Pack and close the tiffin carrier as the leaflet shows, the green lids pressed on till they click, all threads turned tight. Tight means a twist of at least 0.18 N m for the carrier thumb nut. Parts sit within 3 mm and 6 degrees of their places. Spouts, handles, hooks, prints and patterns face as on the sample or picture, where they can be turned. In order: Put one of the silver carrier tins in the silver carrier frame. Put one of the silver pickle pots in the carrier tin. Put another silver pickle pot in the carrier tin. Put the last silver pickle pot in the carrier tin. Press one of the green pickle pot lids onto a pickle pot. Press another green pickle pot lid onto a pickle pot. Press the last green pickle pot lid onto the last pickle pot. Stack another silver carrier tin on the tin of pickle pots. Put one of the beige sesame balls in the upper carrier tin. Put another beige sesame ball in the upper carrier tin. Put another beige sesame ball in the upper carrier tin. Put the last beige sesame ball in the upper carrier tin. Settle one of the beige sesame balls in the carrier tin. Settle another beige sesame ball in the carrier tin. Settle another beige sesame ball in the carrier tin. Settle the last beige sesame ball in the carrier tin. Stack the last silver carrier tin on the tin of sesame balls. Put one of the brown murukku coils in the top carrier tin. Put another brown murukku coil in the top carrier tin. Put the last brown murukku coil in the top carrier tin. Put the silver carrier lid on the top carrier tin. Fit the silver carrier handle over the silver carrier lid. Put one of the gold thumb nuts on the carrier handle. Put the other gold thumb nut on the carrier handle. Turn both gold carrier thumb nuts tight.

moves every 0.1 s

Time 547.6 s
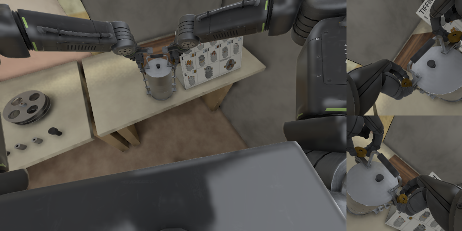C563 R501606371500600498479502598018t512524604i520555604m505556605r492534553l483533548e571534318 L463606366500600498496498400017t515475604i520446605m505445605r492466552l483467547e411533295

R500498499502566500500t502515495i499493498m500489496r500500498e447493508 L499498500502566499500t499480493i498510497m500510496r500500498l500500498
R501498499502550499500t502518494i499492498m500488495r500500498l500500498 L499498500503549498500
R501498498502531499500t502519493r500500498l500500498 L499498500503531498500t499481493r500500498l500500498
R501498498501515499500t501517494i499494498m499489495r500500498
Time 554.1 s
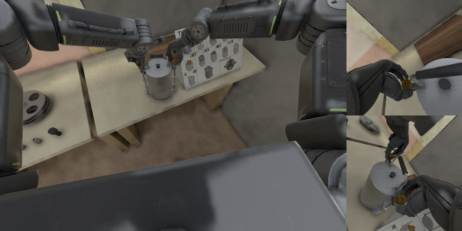C563 R502605372500600500419500559025t513520604i520558605m505559606r492534551l482534545e579539316 L463606366500600501564501423025t512480604i520441605m505442605r492466551l482466546e425532300

Rr500500502
Ri499501500r500500502 Lr500500503
Ll500500501
Rr500500502l501500501 Lr500500501l500500501
R500500498l501500501 Lr500500501l501501502
Rr500500502 Lr500500501
Rr500500501l500500501
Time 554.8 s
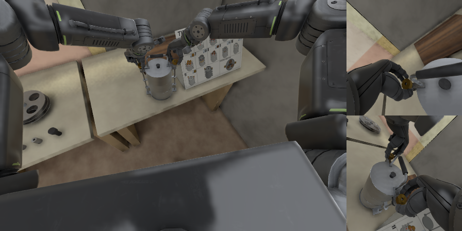C563 R502605372500600500419500559026t512520604i519559605m505559606r492534555l482533549e579539316 L463606366500600500564500423026t512480604i520441605m505441605r492466555l482467550e425532300

R499500498
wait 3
R499499499500501499500t500502500i500498500m500496499 L499499499500501500500t500497500i500503500m500502500
R499499499500503499500t500504500i500496500m500494499 L499499499500503500500t500495500i500506500m500505500
R499499499500509500500i500496500m500494500e493490501 L499499499500509500500
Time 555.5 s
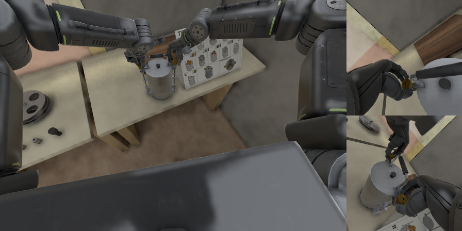C563 R502606372500600500420500560023t513521604i519557605m505556605r492534555l482533550e578539317 L463606366500600500563500423022t512478605i520444606m505443605r492466555l482467550e425532300

R499499498500516500500t500499500i500495500 L499500499500517500500t501500500i500504500m500505500
R499500497500531500500t500504499i500499499m500499499e494493501 L499500499500532500500t501492498i499503499m500503499l500500499
R500500498500545499500t502513496i500496498m500495497r500500498l500500498e491503504 L499500498500546500500t501483495i499507497m500506497r500500498l500500498
R500500498500559500500t503522493i499492497m499491495 L499499498500559500500t501476492i498509497m500508496
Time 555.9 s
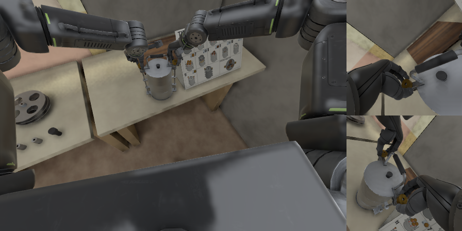C563 R502606371501600499437501578020t512523604i520555605m506556605r492534555l482533550e577536317 L463606367500600500541500409019t514477605i520447605m505446605r492466555l482467549e419532298

R500499500501569500500i499491497m499488495r500500497l501500498 L499499498500568500500i499509497r500500497l501500498e460504482
R499498500502572500500m499487495l501501498e458497511 L499499498500571499500i499510497m500509496l501500498
R500498500503570499500i498490497r500500498e448494511 L499499499501569499500r500500498
R500498499502562499500t501518494r500500498l500500498e445487507 L499498500502562498500t500479492i498511496m500511496r500500498l500500498
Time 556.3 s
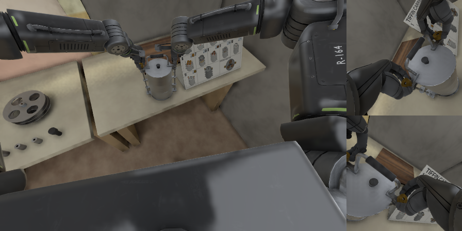C563 R502606371500600498503502600017t513525604i520554604m505555605r492534552l483534547e567536320 L463606366499600498472498404017t514475604i521446605m505445605r492466552l483467547e409533293

R501498499502544499500i499492498r500500498l500500498 L499498500503543498500r500500498l500500498
L499498500503525498500
R501498498501512499500t501517495i499493498m500490496r500500498l500500498 L500498500502511499500t499479492m499510496r500500498l500500498
Rt500512497i499495499m500491497r500500498
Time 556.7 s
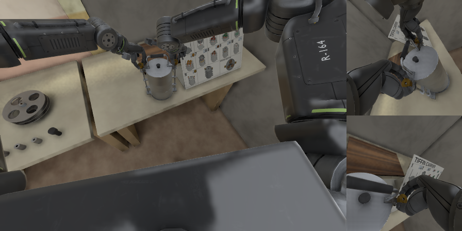C563 R502606371500600500540500592017t513525604i520554605m505555605r492534550l482533545e558533321 L463606366500600500439500421017t514475604i520446605m506445605r492466550l483467545e404539292

Rt500513496m500491496l500501498
R501499499500500500500t501515495i499493498m500489496r500501498 Lr499499498l500499499
Rt501518494i499492497m499488495
Rt501519493i499491497l500501499 L500499499
R501499499500498500500t500511497i499495499m499492497 L500499499500498500500t498485495i499508498m500507497
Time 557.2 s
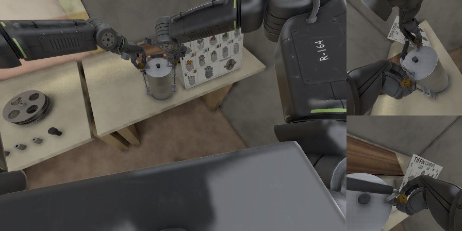C563 R501606372500600500541500591017t513525604i520554605m505555605r492534548l482535543e557533321 L463606366500600500438501422017t514475604i520446605m505445605r491466548l482466543e404539292

R501499499500491500500t500503499i500499500m501498499 L500499499500491500500t499496499i500502499m500502499
R501499499500482500500t500499500i500501500m501501500r500500501l500499501e513497498 L500499499500481500500t500501500i500499500m500499500r500500501
R501499499500467500500t500499500i500502500m501502500 L500500498499467500500t500501500i500499500m500499500e508489503
R501499498500454500500t500499500i500502500m500502500 L500499499499454500500t500502500i499498500m500498500e510497506
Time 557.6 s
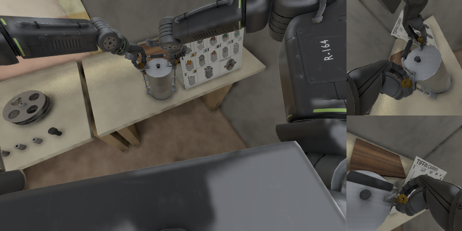C563 R502606372500600500527500596021t514522604i520555605m506556605r492534548l482534543e560532320 L463606366500600500450500413021t514477605i521444605m505443605r491466548l482466543e406536292

R501499498500442501500t499499500i500502500m500502500 L500499499500442500500t500502500i499498500m500498500
R501500498500433501500e543504491 L500499500501432500500i499498500
R501500498500429501500 L500498501502429500500
R501499499500430501500m500501500r500499501l500500501 L501498500502430500500e548496522
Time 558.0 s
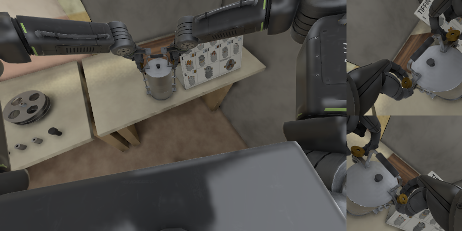C563 R502607371501600498464502593024t513521604i520557605m506558605r492534548l482534544e572533318 L462606366500600498512498401025t514479605i520442605m505441605r491466548l482466543e411536296

R500497500502438502500t500499500i500501500r500500502l501499502 L501498500502438501500t500501500r500500502l500501502
R499496501502456503500r500500502 L501498499501455501500t500501500l500501503
Rr500500502l500500501 Ll500501502
R499498500501489502500l500500501 Lr500500501l500500501
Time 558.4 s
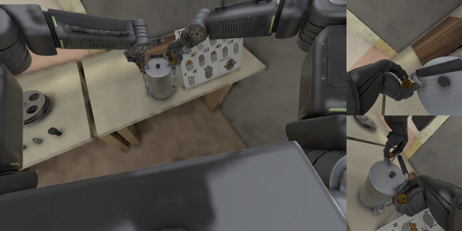C563 R501606371500600499422501562025t513521604i520558605m506559606r492534550l482533545e578537316 L463606366500600500561500421026t514480605i520442605m505441605r491466550l482467546e422535300

R499498499501496501500r499500503l500500501 Lr500500502l501500501
Rl501499502 Lt499500500r500501502
Rr500501503l501499502 Lr500501503l500500501
Rr500500502l500499502 Ll500500501
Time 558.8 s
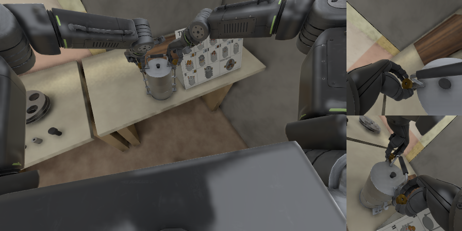C563 R502606372500600500419500559025t513521604i520558605m506559606r492534553l482533547e579538317 L463606366500600500564500423026t513480605i520442605m505441605r492467552l482467547e424535301

Rr500500502 Ll500500501
Rm500499500l500501502 Lt500499500i500501500m500501500r500499502l500500503
R499500498500501500500t500504500i500496500m500494500l500501502 L499499498500501500500t500495500i500505500m500505500
R499500498500502500500 L499499498500502500500
R499500498500506500500i500496500m500494499 L499499499500506500500t500495500i500505500m500505500
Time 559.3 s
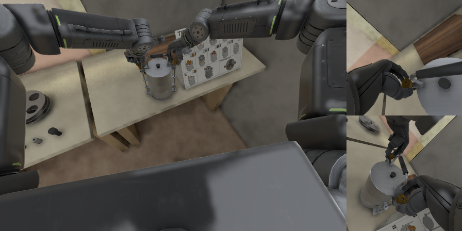C563 R502606372499600500420500560021t513522604i520556605m506556606r492534555l482533550e578538316 L463606366500600500563500422021t513478605i520444606m505444606r492466555l482467550e423535300

R500499498500512499500t500504499i499499500m499497499 L499500499500512500500t500495499i500503499m500502499
R500500498500526499500t501512496i499496498m499494497r500500498l500500498e494495501 L499500499500526500500t501486496i499507498m500505497r500500498l501500498e482497493
R500500498500542499500t502520493i498492497m499490495 L499500498500542500500t502478492i499510496m500509495
R500500499500556500500i499491497r500500497l501500498 L499499498501556500500i498510496r500500497
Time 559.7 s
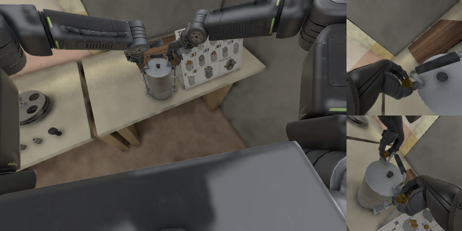C563 R502606371501600499434501575018t512524604i520556605m505555605r492534554l482533549e577536317 L463606366500600499545500411018t513476605i520445605m505446605r492466554l482467548e419534299

R499499499501567500500t503518494i499490497l501501498 L499499498500567500500t501477491i498512496m500510496l501500498e459504481
R499498500502571500500t503518494i498489497m500489496r500500498 L499499498500571499500t501478492r500500498
R499498500502571500500r500500498l500500498e450495511 L499499499501570499500r500500498l500500498
R500498499502567500500r500500498l500500498e443489508 L500499499502566499500r500500498l500500498
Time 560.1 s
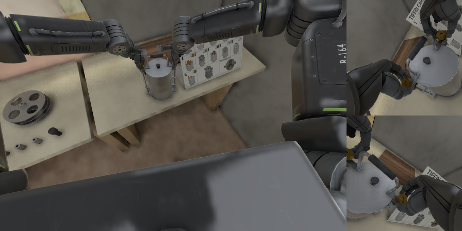C563 R502606371500600498498502600018t512524604i520555605m505555605r492534552l482534547e568535319 L463606366499600498477497403018t513475604i520444605m506445605r492466552l483467546e407536293

R500498499502551499500 L500498500503549498500
Rt504520493i499491497r500500498l500500498 L500498500503530498500i498514496m499511496r500500498l500499498
R500498499501515499500
L501498499501506499500
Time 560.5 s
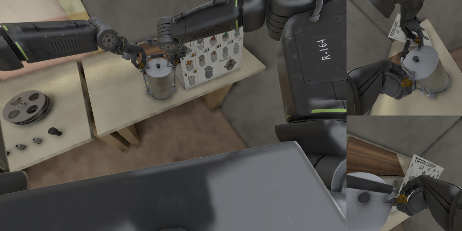C563 R502606371500600500540500592018t512524604i520554605m505555605r492534549l482534545e557532320 L463606366500600500439500421017t513475604i520445605m505446605r492466549l482466544e404541292

Rr500501498l500501499 Lr500499498l500499499
L500499499
L500499499500500500500
hold
hold
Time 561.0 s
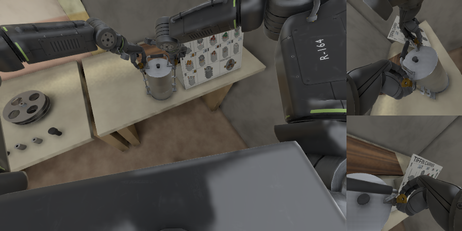C563 R502606372500600500542500591018t512524604i520554605m505555605r492535548l482535544e556532321 L463606366501600500438501422017t514475604i520445605m505446605r492465548l482465543e403542292

R500499499500492500500t502512497i499494499m500494498r500501500e504497499 L500499499500492500500t500487496i499508498m500506498
R500499499500482500500t500502500i500499500m500499500r500501500 L500499499500483500500t500498500i500501500m500501500
R500499499500467500500t500499500i500501500m500501500r500499500 L500499498499467501500t500501500i500499500m500499500e509484503
R500499499500453500500t500499500i500502500m500501500r500499500 L500500498499453501500t500501500i500498500m500498500
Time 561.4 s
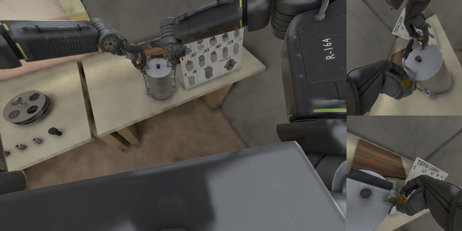C563 R502606372500600500523500597021t512522604i520555605m505556606r492535548l482535544e559531320 L463606366500600499454499411021t513477605i520443606m505444605r492465548l482465543e404539292

R500499498500441500500t500499500i500502500m500502500e542501492 L501500499500441500500t501502500i500498500m500498500
R501499498500432500500 L501499500501431500500t501502500i500498500m500498500
R502499498500429501500e543515492 L501498500502429500500
R502499499500431501500t499500499 L501497500502430501500i499499499m500499499e547495521
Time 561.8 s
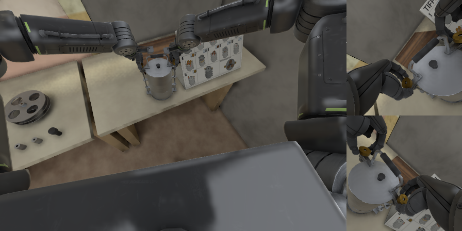C563 R501606371502600498456503590024t513521604i520557605m505558606r492534548l482535544e572532318 L462606366501600498520498402025t514479605i520441606m505442605r492465548l482465543e411536296

R501498500501438502500m500500499 L501498499502438501500t500502500r500500502l500500501
R500497501502456503500 L501498499501455501500t499501500i500501500r500500503
L500499498501474501500
Rr500500501l500500501 Lm500500501l500500501
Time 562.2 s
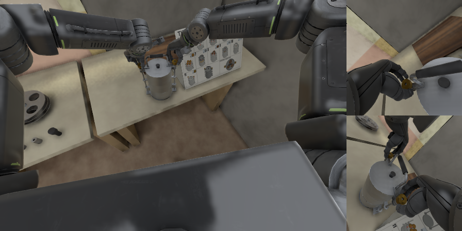C563 R501606371500600500421500561024t512521604i520557605m505558605r492534548l482535544e578538316 L462606366500600500562500422026t513480605i520441606m505442604r492465550l482465544e422535300

R499499498501496501500 Lr500500502l501502503
Ll500501503
hold
Rt501500501 Lr500500502l500500501
Rt501498501i500497500m500498500r500499507l501498506 Lt500496500i500504500m501504500r500501504l501501503
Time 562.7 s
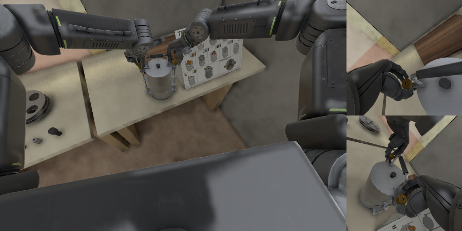C563 R502606371500600500419499559024t512521604i520557605m505558605r492534549l482535544e579539317 L463606366500600500564500423026t513480605i520442606m505442605r492465552l482466547e423535301

R499499499500501500500i500496501m500496501 L500499499500501500500t500494500i500506500m501505500r500501503
R499499499500503499500i500496500 L500499498500503500500m500505500
R499499498500509500500m501496500 L500499498500509500500t500495499i500503499m500502499
R499500498500518499500t500507499i499497499m500499499r500501500l500500499 L499499498500518500500t501487496i499506498m499505497r500500498l500499499e488496495
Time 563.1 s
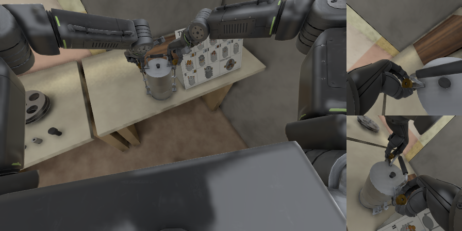C563 R501606372500600500421500562022t513519604i520554606m505554606r492533556l482533550e578538316 L463606366500600500561500421020t513478605i520445606m505445606r492466555l482468550e423535300

R500500497499534499500t501515497i499494498m500496497r500500498l500500498e491492502 L499499499500534500500t502480492i499510496m499509495l500500498
R500500498500549499500t502522493i498491497m499492496 L499499499500549500500t502479492i498511496m500510496r500500497
R500499499500562500500t502519494i498491497r500500497l501500498 L499499499500562499500t501480492l501500498
R499499500502571500500i498489496m500489495l501500498 L499499498500570499500t500479493i498511497m500510497r500500498l501500498e460506481
